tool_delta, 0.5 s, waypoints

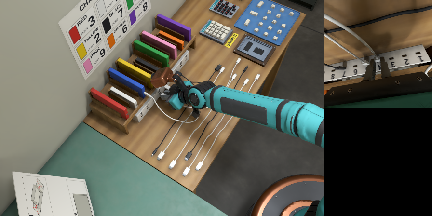R -61 1163 705, -62 66 42, -56 0 -83, 15. Camera 1199, -6 87 49, 100 6 0

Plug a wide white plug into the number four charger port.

R492500509500500500485
